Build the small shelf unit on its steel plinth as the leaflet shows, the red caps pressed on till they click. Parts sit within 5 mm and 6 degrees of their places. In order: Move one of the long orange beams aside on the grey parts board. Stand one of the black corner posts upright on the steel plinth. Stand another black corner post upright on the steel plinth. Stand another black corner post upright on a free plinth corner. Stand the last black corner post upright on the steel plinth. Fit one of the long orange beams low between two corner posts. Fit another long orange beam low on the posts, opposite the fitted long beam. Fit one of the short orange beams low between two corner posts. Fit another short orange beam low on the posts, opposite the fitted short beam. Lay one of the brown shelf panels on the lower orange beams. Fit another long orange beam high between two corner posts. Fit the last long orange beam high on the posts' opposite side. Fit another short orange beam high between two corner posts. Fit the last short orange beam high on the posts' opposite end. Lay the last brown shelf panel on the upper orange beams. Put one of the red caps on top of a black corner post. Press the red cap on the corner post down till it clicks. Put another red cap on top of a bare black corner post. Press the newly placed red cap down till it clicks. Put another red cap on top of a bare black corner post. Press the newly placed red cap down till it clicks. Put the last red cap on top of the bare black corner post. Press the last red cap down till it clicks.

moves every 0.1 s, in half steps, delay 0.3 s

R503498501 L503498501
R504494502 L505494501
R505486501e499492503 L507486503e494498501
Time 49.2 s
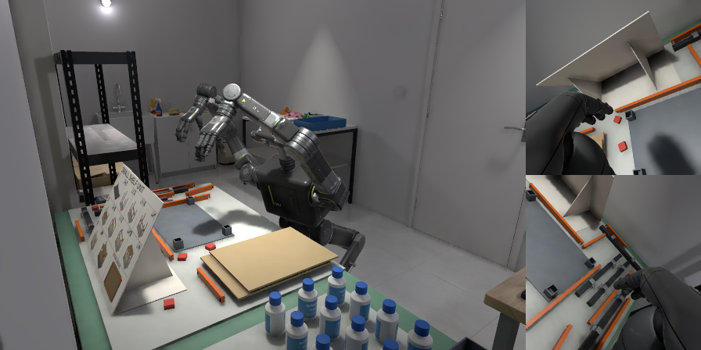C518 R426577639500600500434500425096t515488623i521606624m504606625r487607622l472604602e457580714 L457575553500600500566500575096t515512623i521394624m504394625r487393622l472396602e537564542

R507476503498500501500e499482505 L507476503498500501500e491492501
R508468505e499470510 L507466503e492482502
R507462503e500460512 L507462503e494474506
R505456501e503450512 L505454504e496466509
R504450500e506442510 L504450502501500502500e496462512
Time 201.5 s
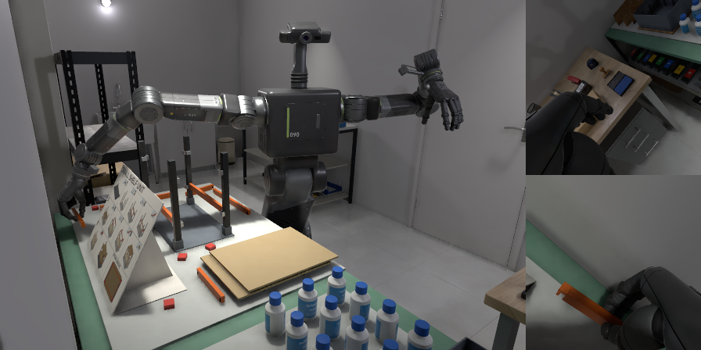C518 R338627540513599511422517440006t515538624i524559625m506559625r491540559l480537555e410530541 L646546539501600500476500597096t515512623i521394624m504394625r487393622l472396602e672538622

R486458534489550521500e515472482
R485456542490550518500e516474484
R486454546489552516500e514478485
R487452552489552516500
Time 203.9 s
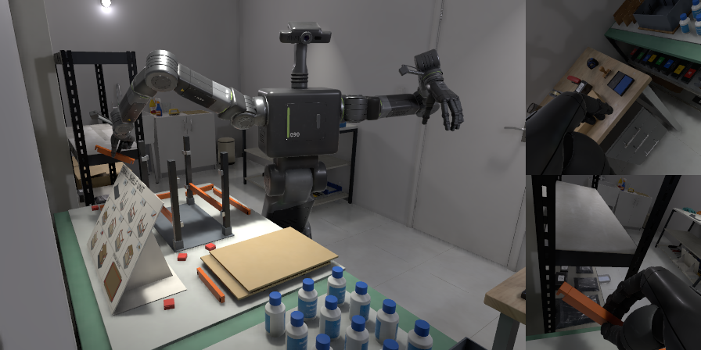C518 R354584600459590516502483599006t515538624i524559625m506559625r491540559l480537555e427504528 L646546539500600500476500597096t515512623i521394624m504394625r487393622l472396602e672538622

R556496531492554507500
R555500530491554505500
R557502529491554505500e486506515
R556506523491554505500
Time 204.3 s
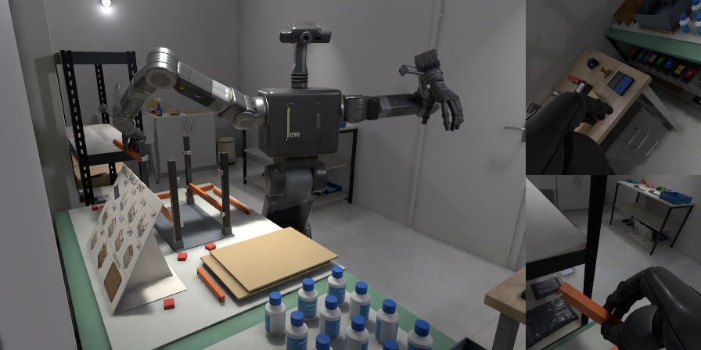C518 R364583608461589525535490593006t515538624i524559625m506559625r491540559l480537555e426502531 L646546539500600500476500597096t515512623i521394624m504394625r487393622l472396602e672538622

R556508520491554505500
R556510515490554506500
R556516515490554506500
R553518510491554505500
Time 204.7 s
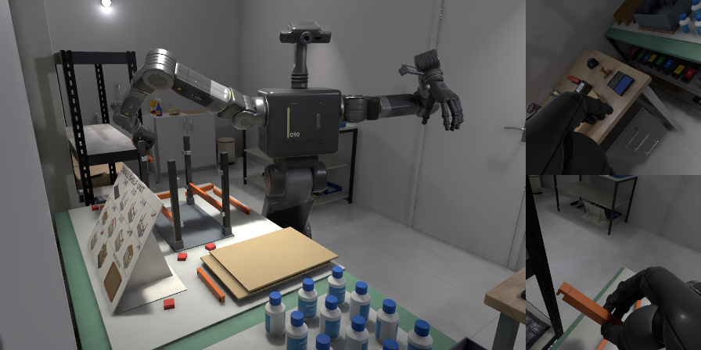C518 R376584614469589534571498570006t515538624i524559625m506559625r491540559l480537555e424502533 L646546539500600500476500597096t515512623i521394624m504394625r487393622l472396602e672538622

R551522507490554503500
R549526501489554504500
R547528500487554506500
R544530495488554507500
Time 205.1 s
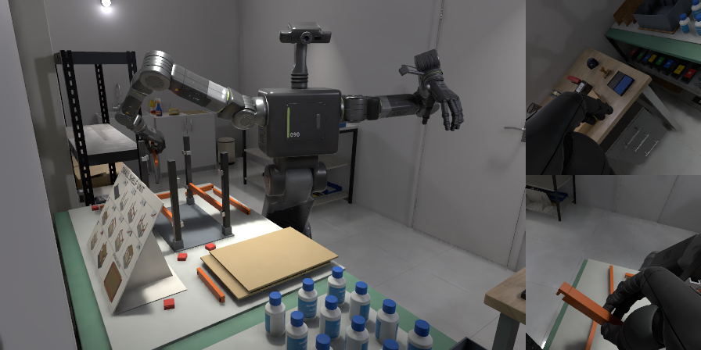C518 R388587617479590537592505539006t515538624i524559625m506559625r491540559l480537555e420504538 L646546539500600500476500597096t515512623i521394624m504394625r487393622l472396602e672538622

R540534490487554506500
R535536481487554506500
R528538474487552506500
R521540464485552507500
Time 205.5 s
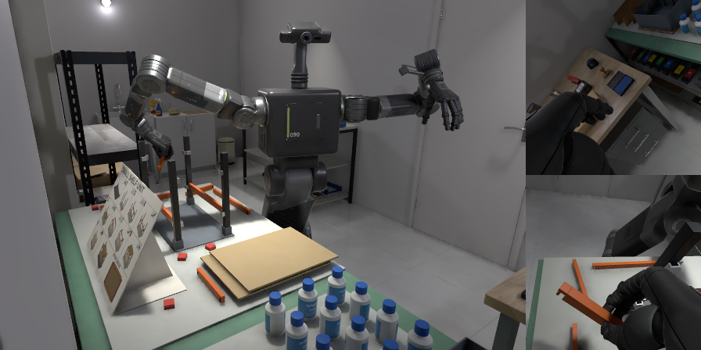C518 R397594617489593535599511501006t515538624i524559625m506559625r491540559l480537555e416506544 L646546539500600500476500597096t515512623i521394624m504394625r487393622l472396602e672538622

R515542458484552508500
R509542457482552509500
R504540460480552510500e482534520
R501534467479546508500e482548509
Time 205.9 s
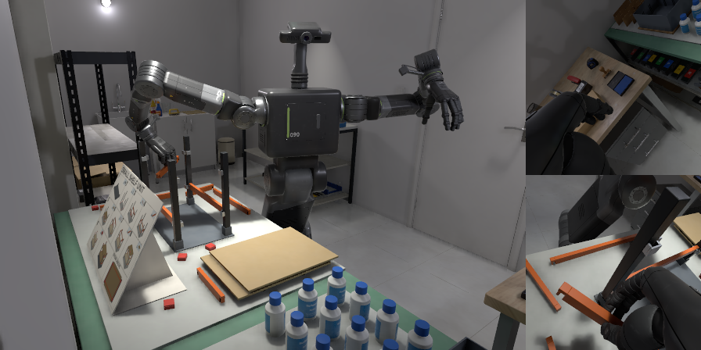C518 R402602611498596528592513463006t515538624i524559625m506559625r491540559l480537555e412511549 L646546539500600500476500597096t515512623i521394624m504394625r487393622l472396602e672538622

R501528474480540510500e482560501
R500520484484530508500e486556499
R501514490488522507500e488550500
R500508493490514506500
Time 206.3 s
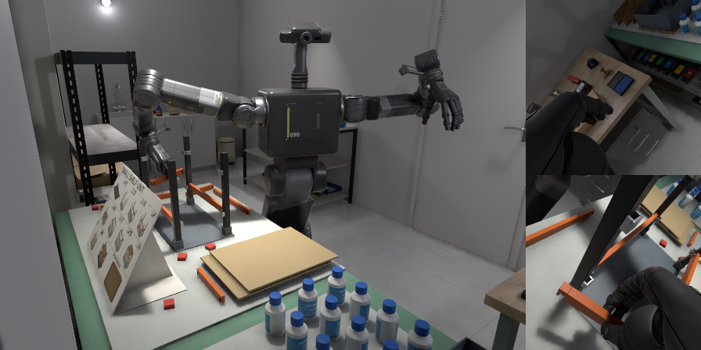C518 R403611604500599515573511433006t515538624i524559625m506559625r491540559l480537555e409517553 L646546539500600500476500597096t515512623i521394624m504394625r487393622l472396602e672538622

R502506496491510505500
R502502496495506503500
hold
hold
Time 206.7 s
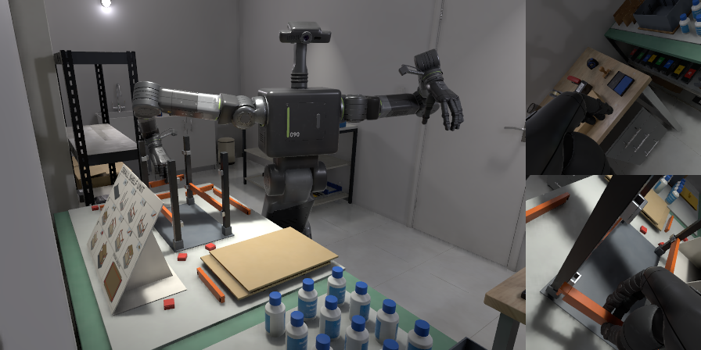C518 R402614602497600507562507422006t515538624i524559625m506559625r491540559l480537555e407526552 L646546539500600500476500597096t515512623i521394624m504394625r487393622l472396602e672538622

hold
R507498491499496498500
R510498485499492498500e504494491
R512498481499490498500e504494488
R510498482500490500500e504494488
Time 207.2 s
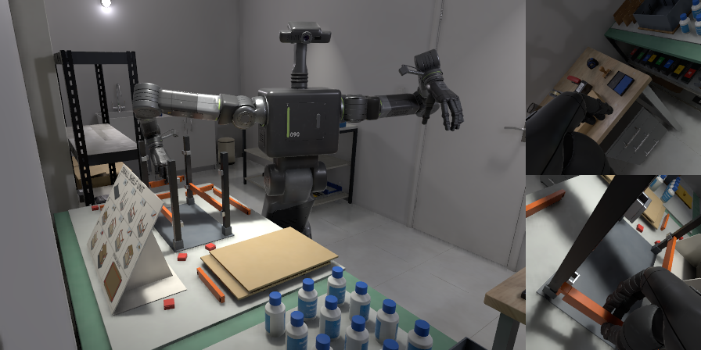C518 R403614601496600506560507421006t515538624i524559625m506559625r491540559l480537555e406528553 L646546539500600500476500597096t515512623i521394624m504394625r487393622l472396602e672538622

R507498484
R502498485
R502498487499506498500
R504498488499512498500
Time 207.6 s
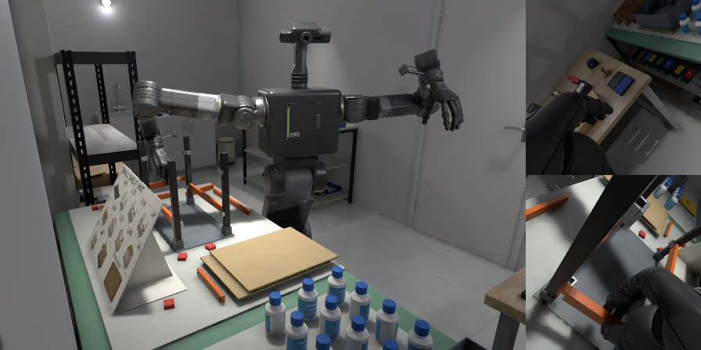C518 R404614599497600505565506424006t515538624i524559625m506559625r491540559l480537555e407526551 L646546539500600500476500597096t515512623i521394624m504394625r487393622l472396602e672538622

R505498490500516500500
R508498490500516500500
R508504493500512500500
R509510495500508500500
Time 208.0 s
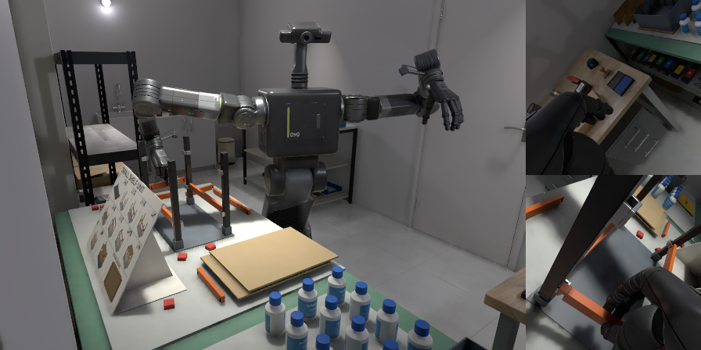C518 R405614596498600505563505422006t515538624i524559625m506559625r491540559l480537555e408525550 L646546539500600500476500597096t515512623i521394624m504394625r487393622l472396602e672538622

hold
hold
R501498497
hold
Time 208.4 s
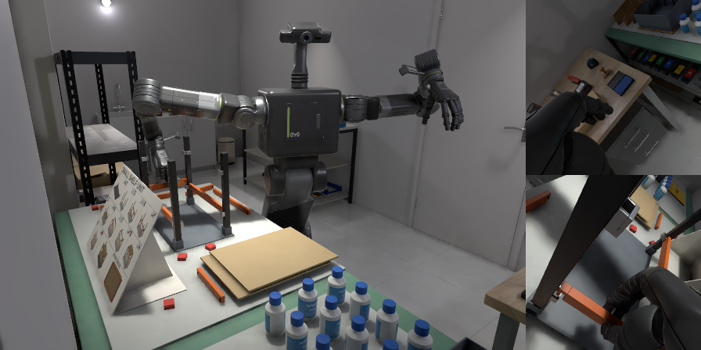C518 R406615595498600505556505417006t515538624i524559625m506559625r491540559l480537555e408525550 L646546539500600500476500597096t515512623i521394624m504394625r487393622l472396602e672538622

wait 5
R500498500501500502500
R500500500499500503500
R500500500499502505500
R502500499
R502504499
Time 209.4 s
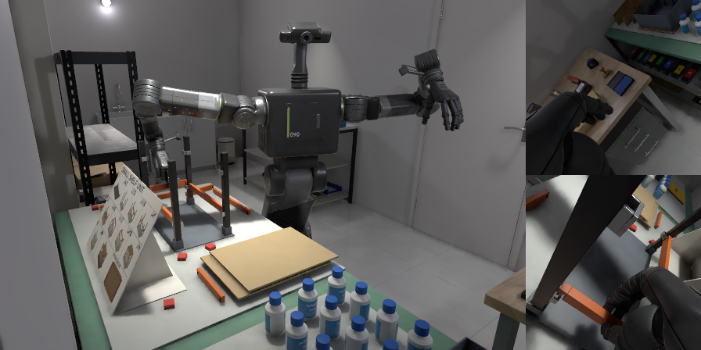C518 R406616595498600505556505417006t515538624i524559625m506559625r491540559l480537555e408525550 L646546539500600500476500597096t515512623i521394624m504394625r487393622l472396602e672538622

R502508499
R501510497
R501508497
R502510496
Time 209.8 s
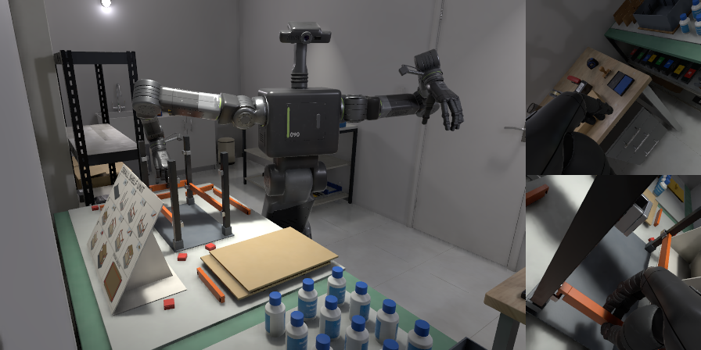C518 R406617595495600504555506417006t515538624i524559625m506559625r491540559l480537555e407525551 L646546539500600500476500597096t515512623i521394624m504394625r487393622l472396602e672538622

R503510498
hold
R501508497
hold
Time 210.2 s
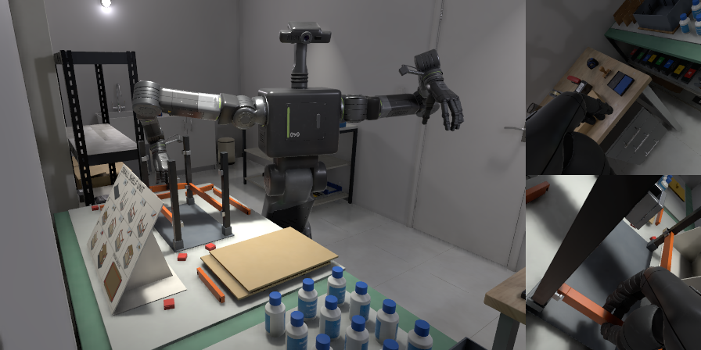C518 R406619595495600504555506417005t515538624i524559625m506559625r491540559l480537555e407526551 L646546539500600500476500597096t515512623i521394624m504394625r487393622l472396602e672538622

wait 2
R501498497
R501490497
R500484500
R500478500
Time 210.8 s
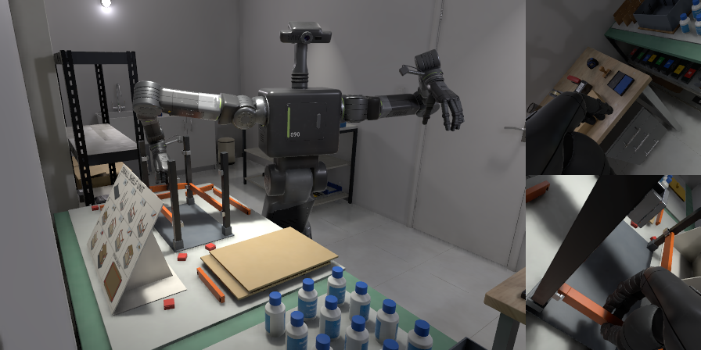C518 R406619595495600504555506417005t515538624i523559625m506558624r491540559l480537555e407527551 L646546539500600500476500597096t515512623i521394624m504394625r487393622l472396602e672538622

hold
hold
R503496498
hold
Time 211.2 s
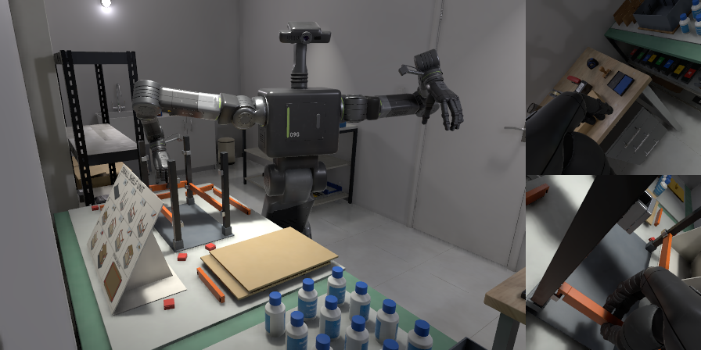C518 R406617595495600504555506417006t515538624i523559625m506559625r491540559l480537555e407525550 L646546539500600500476500597096t515512623i521394624m504394625r487393622l472396602e672538622

hold
R501502497499500498500
R501504497500500496500
R501508497500500496500
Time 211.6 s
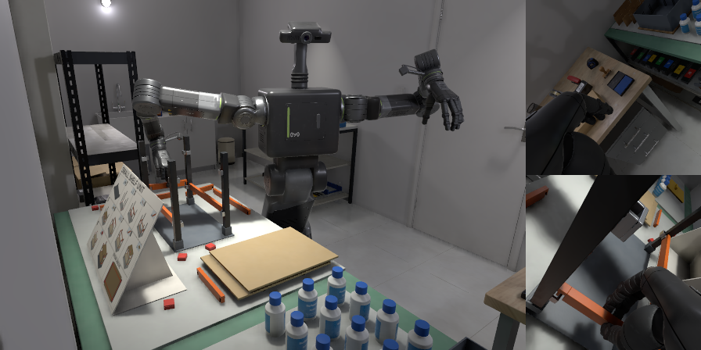C518 R406616595495600504555506417006t515538624i523559625m506559625r491540559l480537555e408525550 L646546539500600500476500597096t515512623i521394624m504394625r487393622l472396602e672538622

R501508497
R502510499
R502510499
R502510499
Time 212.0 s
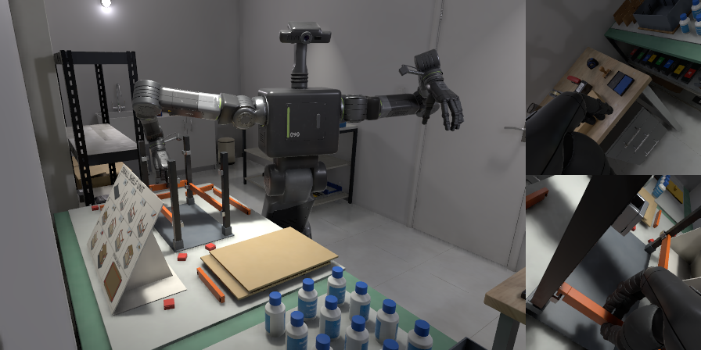C518 R406617595497600504555505417006t515538624i523559625m506559625r491540559l480537555e407526551 L646546539500600500476500597096t515512623i521394624m504394625r487393622l472396602e672538622

R501508497
R501508497
hold
hold
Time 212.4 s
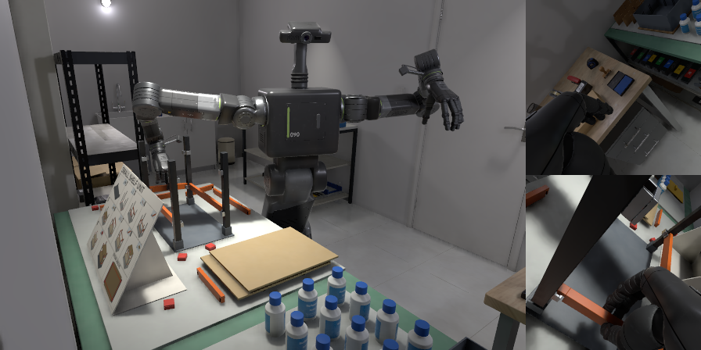C518 R406619595498600504555504417006t515538624i523559625m506558625r491540559l480537555e407527551 L646546539500600500476500597096t515512623i521394624m504394625r487393622l472396602e672538622

R501498497
R501490497
R501482497
R502478499
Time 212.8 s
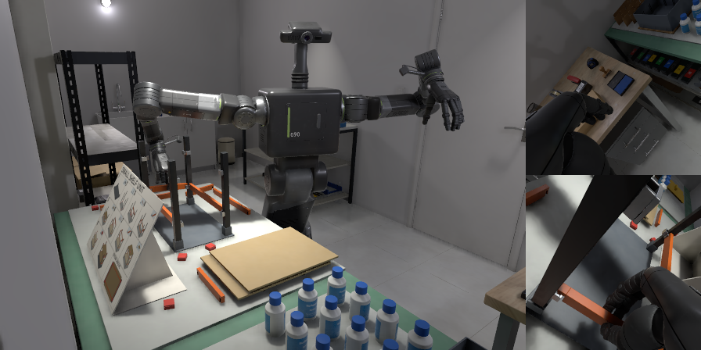C518 R406619595497600504555504417005t515538624i523559625m506558624r491540559l480537555e407527551 L646546539500600500476500597096t515512623i521394624m504394625r487393622l472396602e672538622

R502484499
hold
R502496499
hold
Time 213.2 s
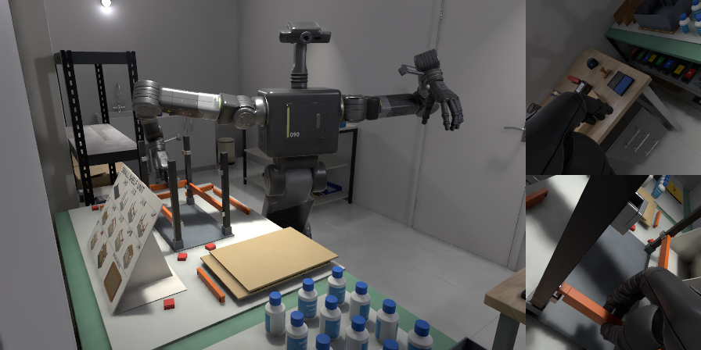C518 R406616595498600504555504417006t515538624i523559625m506559625r491540559l480537555e407526551 L646546539500600500476500597096t515512623i521394624m504394625r487393622l472396602e672538622

hold
R501500497
R501504497499500498500
R501508497
R502508499
R502510499
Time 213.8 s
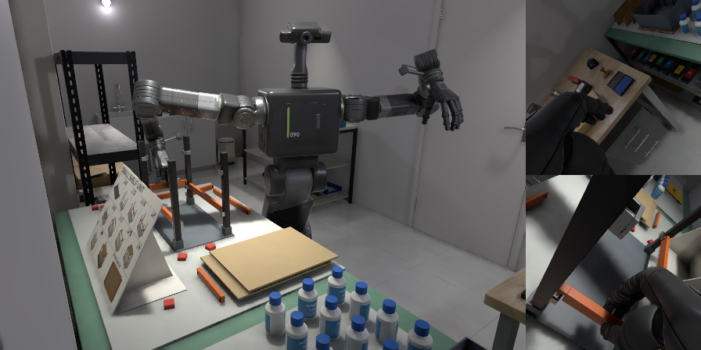C518 R406616595498600504555504417006t515538624i523559625m506559625r491540559l480537555e407525550 L646546539500600500476500597096t515512623i521394624m504394625r487393622l472396602e672538622

R501510497
R501510497
R501508497
R501508497
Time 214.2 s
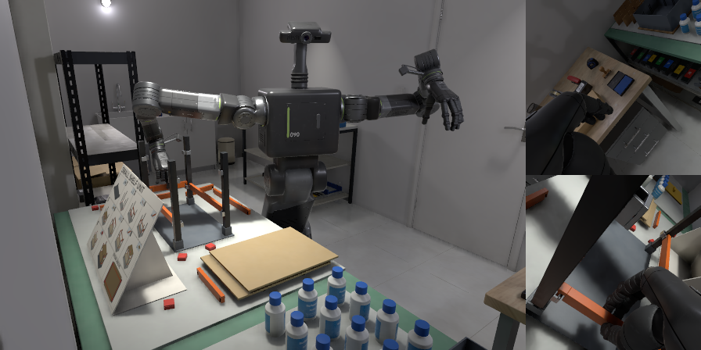C518 R406618595499600503555504417006t515538624i523559625m506559625r491540559l480537555e407527551 L646546539500600500476500597096t515512623i521394624m504394625r487393622l472396602e672538622

hold
hold
hold
R501498497
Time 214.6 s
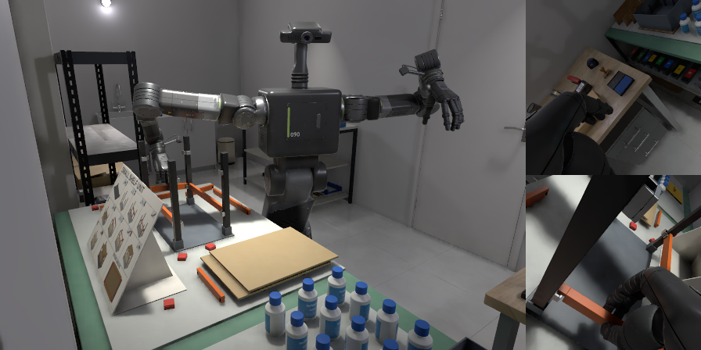C518 R406619595498600503555504417005t515538624i523559625m506558624r491540559l480537555e407528551 L646546539500600500476500597096t515512623i521394624m504394625r487393622l472396602e672538622

R501490497
R499482498
R500478500
R502484499
R503492498
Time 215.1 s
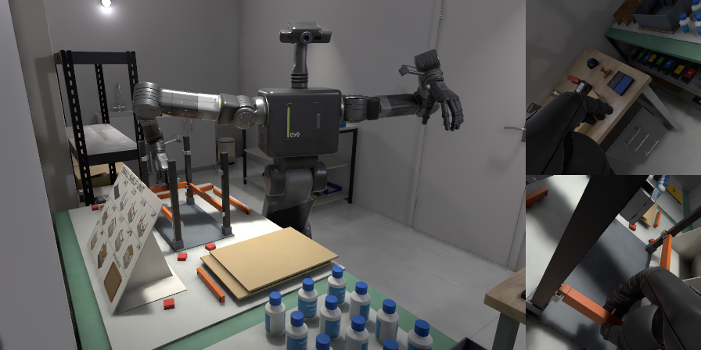C518 R406618595498600503555503417006t515538624i523559625m506559625r491540559l480537555e407527551 L646546539500600500476500597096t515512623i521394624m504394625r487393622l472396602e672538622

hold
hold
hold
R502500499
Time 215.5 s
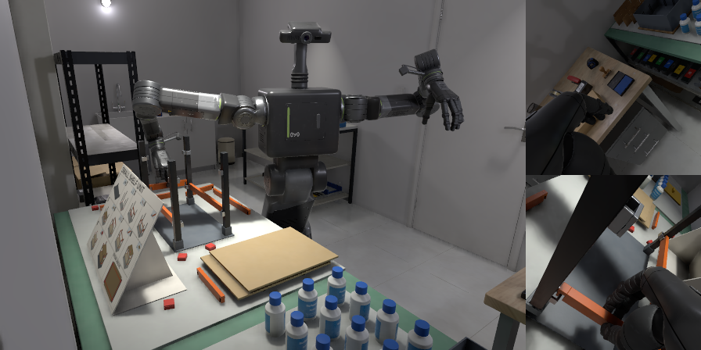C518 R406616595498600503555504416006t515538624i523559625m506558625r491540559l480537555e407526551 L646546539500600500476500597096t515512623i521394624m504394625r487393622l472396602e672538622

R502504499501500497500
R501508497
R501510497
R501510497
R502510499
R501508497
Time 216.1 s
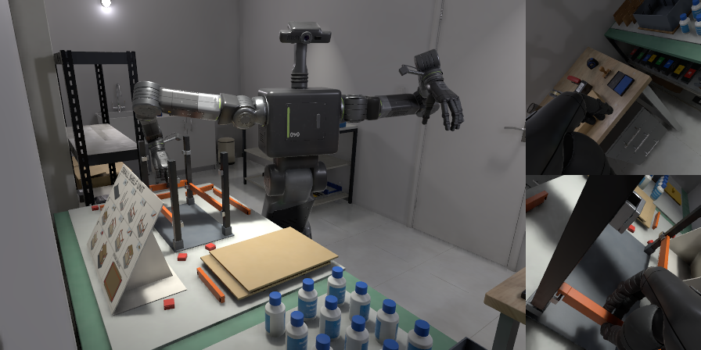C518 R406617595500600503555503416006t515538624i523559625m506558625r491540559l480537555e407527551 L646546539500600500476500597096t515512623i521394624m504394625r487393622l472396602e672538622

R501508497
R501508497
hold
hold
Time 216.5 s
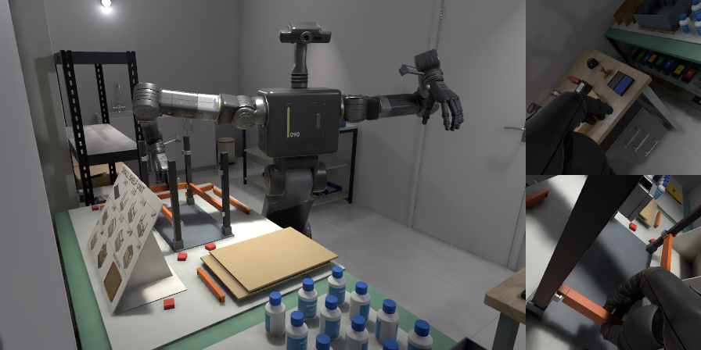C518 R406619595500600503555503417006t515538624i523559625m506558624r491540559l480537555e407528551 L646546539500600500476500597096t515512623i521394624m504394625r487393622l472396602e672538622

hold
R501498497
R501490497
R501482497
R502478499
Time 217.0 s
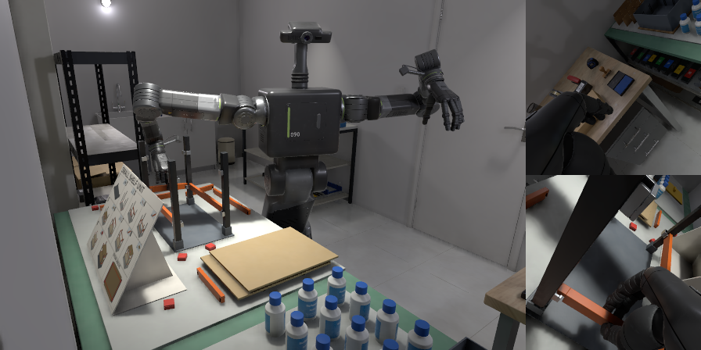C518 R406619595500600503555503417005t515538624i523559625m506558624r491540559l480537555e407528552 L646546539500600500476500597096t515512623i521394624m504394625r487393622l472396602e672538622

R502484499
R502492499
hold
hold
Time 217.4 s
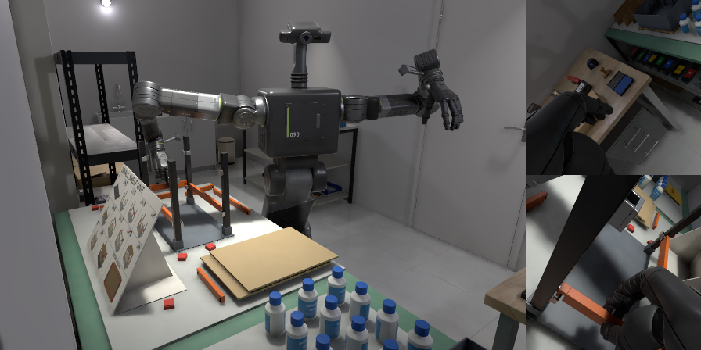C518 R406616595500600503555503417006t515538624i523559625m506558625r491540559l480537555e407526551 L646546539500600500476500597096t515512623i521394624m504394625r487393622l472396602e672538622

R501500497500498500500
R501504497
R501508497
R501510497
R501510497
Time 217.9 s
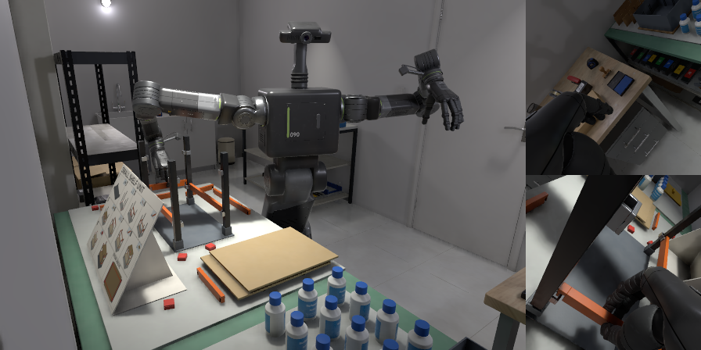C518 R406616595500600503556503417006t515538624i523559625m506558625r491540559l480537555e407526551 L646546539500600500476500597096t515512623i521394624m504394625r487393622l472396602e672538622

R502510499
R502510499
R501508497
R501504497
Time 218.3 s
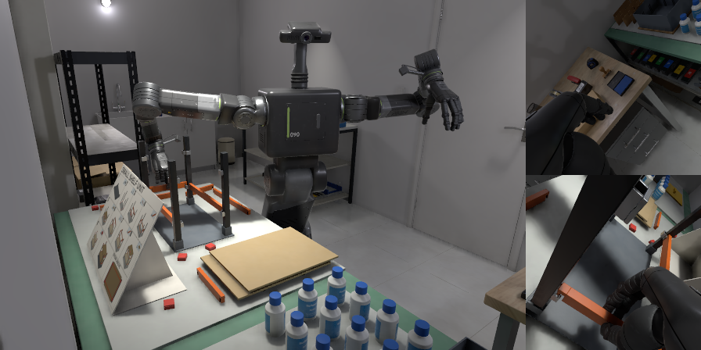C518 R406618595500600503556503417006t515538624i523559625m506558625r491540559l480537555e407527551 L646546539500600500476500597096t515512623i521394624m504394625r487393622l472396602e672538622

hold
hold
hold
hold
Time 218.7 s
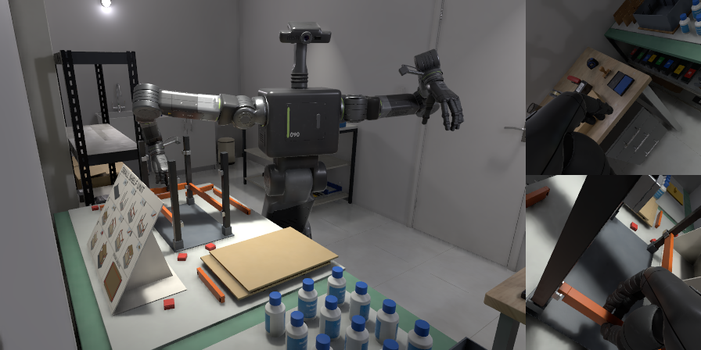C518 R406620595500600503556503417006t515538624i523559625m506559625r491540559l480537555e407529552 L646546539500600500476500597096t515512623i521394624m504394625r487393622l472396602e672538622

Li501500500r500508501l500501501
Li502500500m501500500r500538496l502520507
Li502500500m502500500r502563471l505552498
Lr502554450l507562471
Lr502526452l505541452
Lr501504473l502513464
Ll500501485
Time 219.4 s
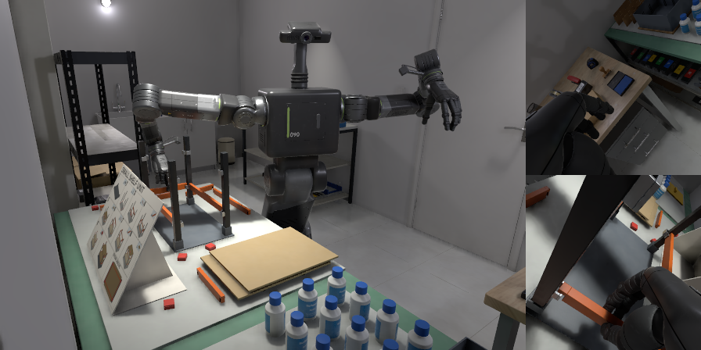C518 R406620595500600503556503417006t515538624i523559625m506559625r491540559l480537555e407529552 L646546539500600500476500597096t515512623i523395624m505394625r487434616l474420609e672538622

Ll501500498
Rt501510497i499495499m500495498 Lr500500498l501500498
Rt500501500i500499500m500499500
R502490499t500499500i500501500m500501500 Lr500500499l500500498
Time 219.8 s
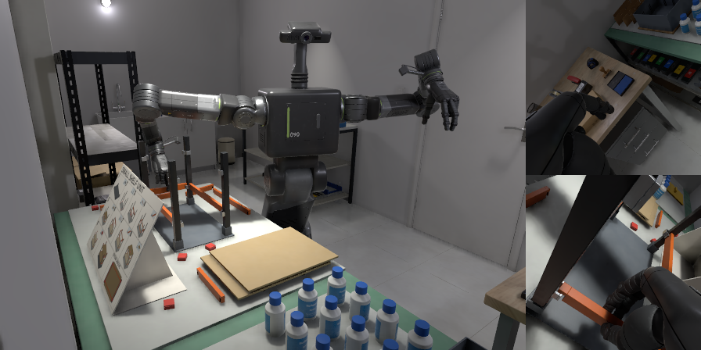C518 R406620595500600503556503417006t515538624i523559625m506559625r491540559l480537555e407529552 L646546539500600500476500597096t515512623i523394624m506394625r490460568l478462563e672538622

R501476497t500499500i500502500m500502500 Ll500500498
R502466496t500498499i500502499m500502499
R502462496t500498500i500503500m500503500
R510454489t500490500i500508500m500508500r500500502l500500501
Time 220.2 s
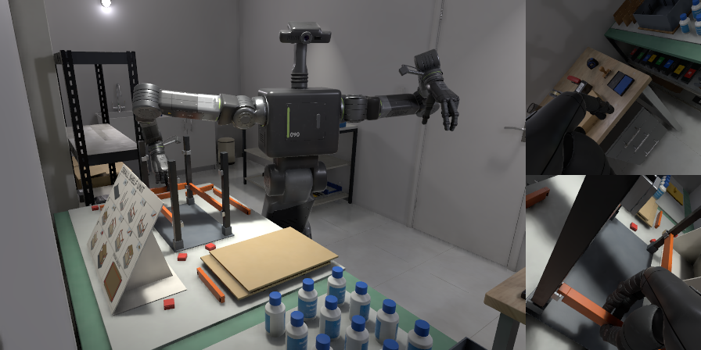C518 R406619595500600503556503417009t515536625i524560625m506560625r491540559l480537555e407528552 L646546539500600500476500597096t515512623i523394624m506394625r490460566l479462561e672538622

R522438478t500490500r500500504
R542430461i500504500r500499503l499501504
R559434443i500501500r500500502l500501503
R570440430r500500502
